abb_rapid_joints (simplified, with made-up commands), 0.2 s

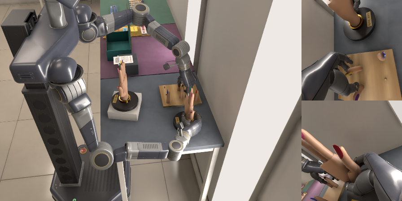R joints 45 35 -62 61 121 -54 -12, 572 -82 79, -12 98 -13, 99 12 1, 28, tips 15 26 124, 24 69 126, 6 69 125, -10 43 56, -22 41 51. L joints 26 89 -104 70 92 -60 -11, 563 122 61, -14 35 -93, -56 74 36, 41, tips 14 -22 124, 22 -94 126, 5 -63 126, -10 -41 61, -21 -39 55. Torso joints 552. Base. Camera 370 -1003 1046, 2 73 -69, 100 -2 0
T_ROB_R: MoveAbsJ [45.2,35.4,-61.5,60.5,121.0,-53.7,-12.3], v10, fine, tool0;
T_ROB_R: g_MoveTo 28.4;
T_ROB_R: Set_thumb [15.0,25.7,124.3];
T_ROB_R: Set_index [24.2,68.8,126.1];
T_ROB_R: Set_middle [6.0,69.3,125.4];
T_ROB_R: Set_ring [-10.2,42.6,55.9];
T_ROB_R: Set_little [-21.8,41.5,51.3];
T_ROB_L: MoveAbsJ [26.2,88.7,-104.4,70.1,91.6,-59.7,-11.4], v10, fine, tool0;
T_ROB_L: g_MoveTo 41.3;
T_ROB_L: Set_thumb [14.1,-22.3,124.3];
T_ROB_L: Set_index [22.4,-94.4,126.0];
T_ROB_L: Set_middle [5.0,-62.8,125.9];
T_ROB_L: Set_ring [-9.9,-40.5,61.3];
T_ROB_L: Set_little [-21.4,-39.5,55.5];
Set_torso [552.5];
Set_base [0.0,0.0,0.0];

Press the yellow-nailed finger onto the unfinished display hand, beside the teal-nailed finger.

T_ROB_R: MoveAbsJ [45.2,35.4,-61.6,60.6,121.0,-53.8,-12.2], v10, fine, tool0;
T_ROB_R: g_MoveTo 13.1;
T_ROB_R: Set_thumb [16.1,39.5,120.8];
T_ROB_R: Set_index [22.3,58.4,123.2];
T_ROB_R: Set_middle [6.5,62.4,123.0];
T_ROB_R: Set_ring [-10.6,42.1,56.3];
T_ROB_R: Set_little [-21.0,40.6,52.2];
T_ROB_L: MoveAbsJ [29.0,86.8,-102.4,71.1,92.6,-57.2,-15.2], v60, fine, tool0;
T_ROB_L: g_MoveTo 42.6;
T_ROB_L: Set_thumb [15.2,-21.5,124.8];
T_ROB_L: Set_index [23.8,-84.9,125.4];
T_ROB_L: Set_middle [6.2,-72.0,125.3];
T_ROB_L: Set_ring [-10.1,-40.0,65.9];
T_ROB_L: Set_little [-21.5,-39.0,59.6];
Set_base [0.1,0.0,0.0];
